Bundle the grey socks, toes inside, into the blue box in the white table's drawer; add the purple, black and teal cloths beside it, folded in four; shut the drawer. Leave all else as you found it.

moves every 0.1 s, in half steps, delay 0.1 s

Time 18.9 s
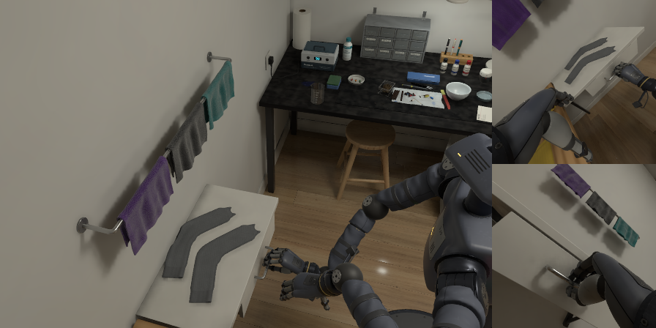C543 R504855491416547527456412515003t515537624i521555625m504554626r488556622l472555610e604809519 L531785414500600500588500453096t515512623i521394624m504394625r487393622l472396602e579724326

Rt500501500i500496500m500499500r500498499
Rt502517493i499492496m500493497r500496498l500498499
Rt504532484i499484492m501489495l500497499
Rt506540475i499479488m501488493r501493497
Rt506538477m501490495l501496499
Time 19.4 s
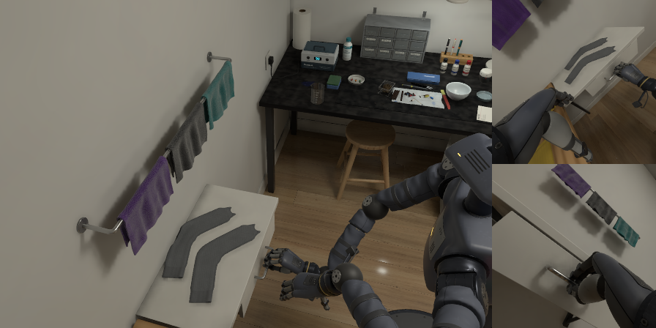C543 R503855491416547528455412514000t516541623i522552624m504551624r487555621l472554610e604809519 L531785414500600500588500453096t515512623i521394624m504394625r487393622l472396602e579724326

hold
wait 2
Rt506537477m500490494r501495498l501496499
R510496497
R516496495
R525496490
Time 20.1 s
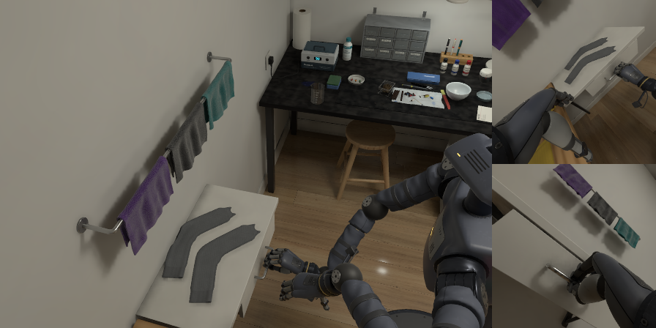C543 R504855491416547528455412513000t516542623i520552624m506550624r488555622l472554610e604809519 L531785414500600500588500453096t515512623i521394624m504394625r487393622l472396602e579724326

R531496490
R535496487498498502500
R533496487
R533496487
R535496487
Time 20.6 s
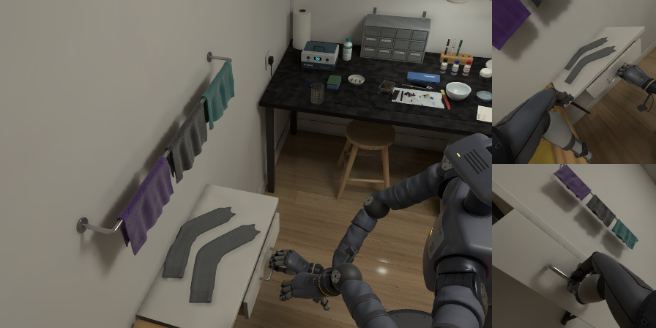C543 R509855489416547529455412512000t516542623i520552624m506550624r488555622l472554610e607811522 L531785414500600500588500452096t515512623i521394624m504394625r487393622l472396602e579724326

R535496487
R533496487
R533496489
R535496487
R535494487
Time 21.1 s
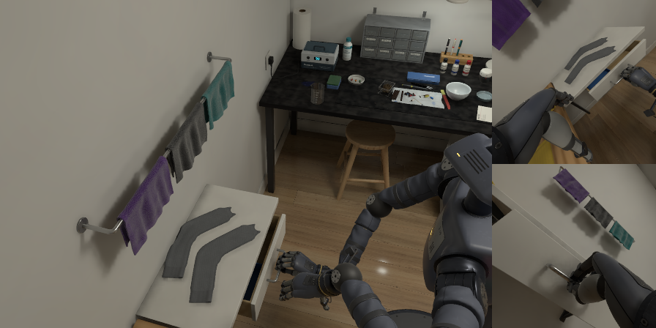C543 R517855487416547529455412512000t516542623i520552624m506550624r488555622l472554610e610812524 L531785414500600500588500453096t515512623i521394624m504394625r487393622l472396602e579724326

R535494487
R535496487
R535494487
R535494487
R533494487
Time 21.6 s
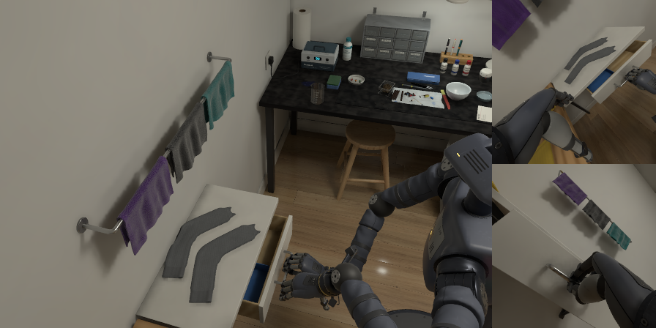C543 R523855485416547529455412512000t516542623i520552624m506550624r488555622l472554610e613814526 L531785414500600500588500453096t515512623i521394624m504394625r487393622l472396602e579724326

R533494487
R535494487
R535494487
R535494487496500502500
R535494487
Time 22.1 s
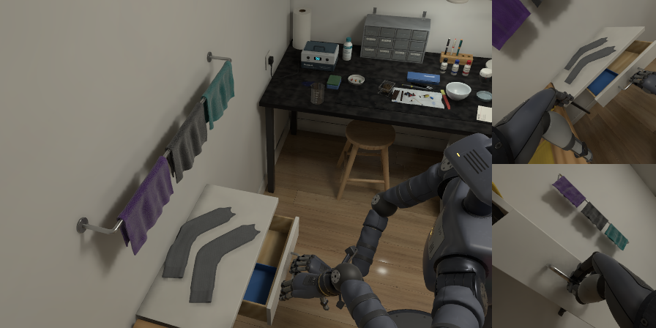C543 R529855483416547529455412512000t516542623i520552624m506550624r488555622l472554610e616815527 L531785414500600500588500452096t515512623i521394624m504394625r487393622l472396602e579724326

R535494487
R535494487
R535494489
R533494489
R529494490
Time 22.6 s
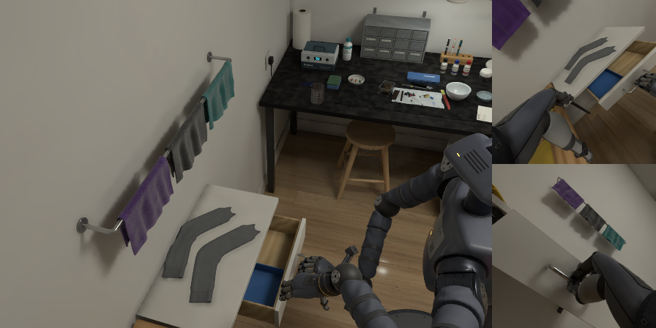C543 R536855481416547529455412513000t516542623i520552624m506550624r488555622l472554610e619817528 L531785414500600500588500453096t515512623i521394624m504394625r487393622l472396602e579724326

R523494492
R519494492
hold
hold
hold
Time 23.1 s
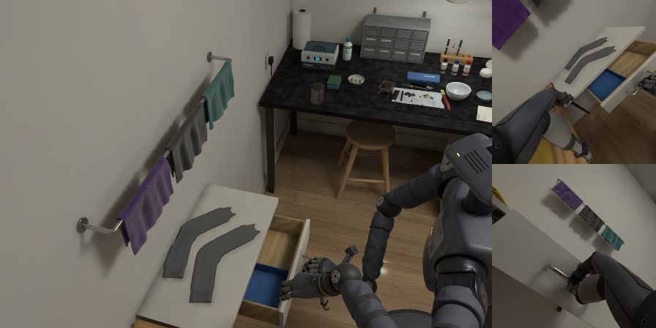C543 R538855480416547529455412513000t516542623i520552624m506550624r488555622l472554610e620817528 L531785414500600500588500453096t515512623i521394624m504394625r487393622l472396602e579724326

hold
R514494495
R518494495
R521494492
R521494492
R521494492
R521494492
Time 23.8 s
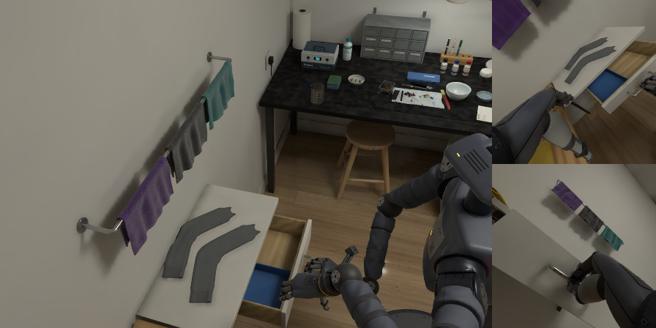C543 R541855479416547529455412513000t516542623i520552624m506550624r488555622l472554610e621818528 L531785414500600500588500453096t515512623i521394624m504394625r487393622l472396602e579724326

R521494492
R521494492
R521494492
R521494492
R521494492
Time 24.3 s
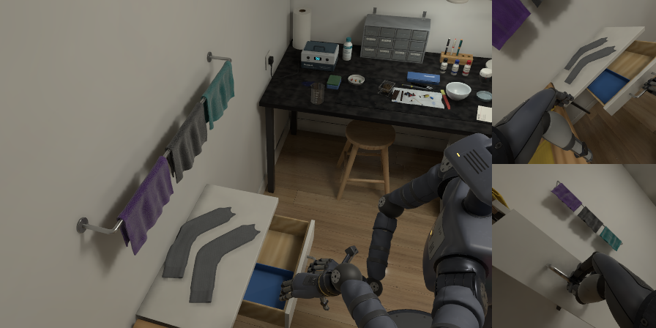C543 R544855478416547529455412513000t516542623i520552624m506550624r488555622l472554610e623819528 L531785414500600500588500453096t515512623i521394624m504394625r487393622l472396602e579724326

R521494492
R521494492
R521494492498498500500
R521494492
R521494492
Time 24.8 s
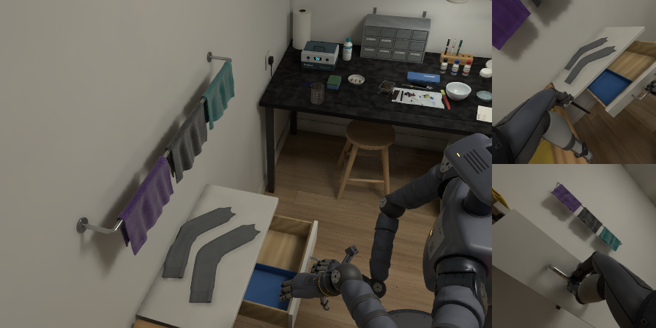C543 R546855477417547529454412512000t516542623i520552624m506550624r488555622l472554610e624819528 L531785414500600500588500453096t515512623i521394624m504394625r487393622l472396602e579724326

R521494492
R521494492
R521494492
R521494492
R521494492498500502500
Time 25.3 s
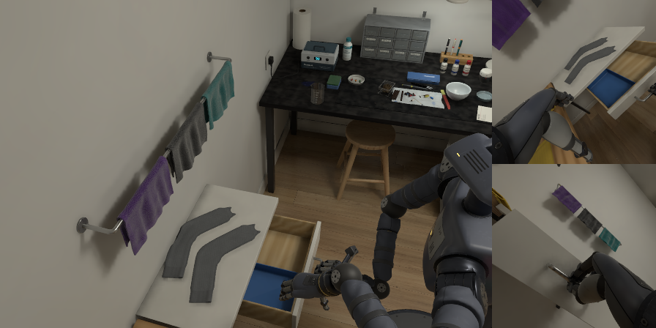C543 R550855476417547529454412512000t516542623i520552624m506550624r488555622l472554610e625820528 L531785414500600500588500452096t515512623i521394624m504394625r487393622l472396602e579724326

R521494492
R521494492
R521494492
R521494492
R521494492498498500500
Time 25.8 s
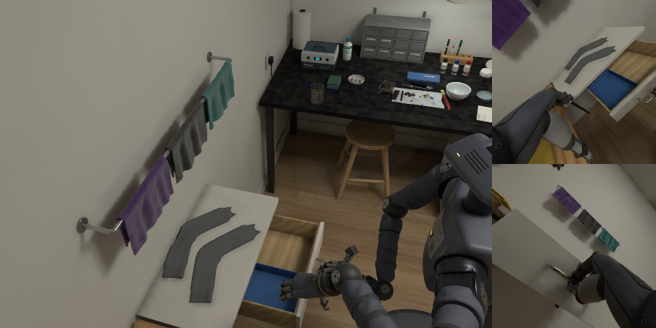C543 R552855475417547529454412511000t516542623i520552624m506550624r488555622l472553610e627821528 L531785414500600500588500453096t515512623i521394624m504394625r487393622l472396602e579724326

R521494492
R521494492
R523494492
R523494492
R521494492498500502500
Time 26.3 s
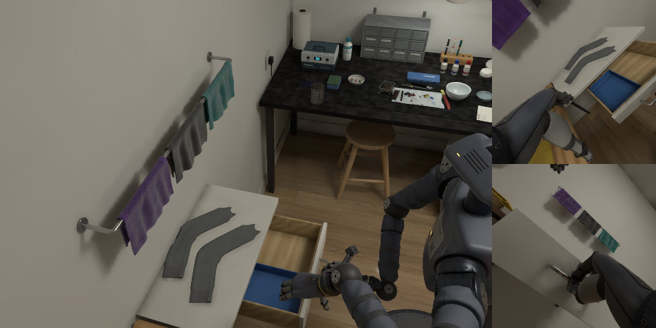C543 R555855474417547529454412510000t516542623i520552624m506550624r488555621l472553609e628821528 L531785414500600500588500453096t515512623i521394624m504394625r487393622l472396602e579724326

R521494492
R521494492
R521494492
R521494492498498500500
R521494492
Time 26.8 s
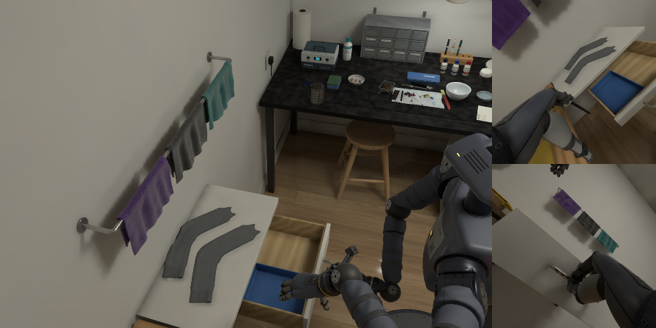C543 R558855473417547530454412510000t516542623i520552624m506550624r488555621l472553609e630822528 L531785414500600500588500453096t515512623i521394624m504394625r487393622l472396602e579724326

R521494492
R521494492
R521494492
R521494492
R521494492
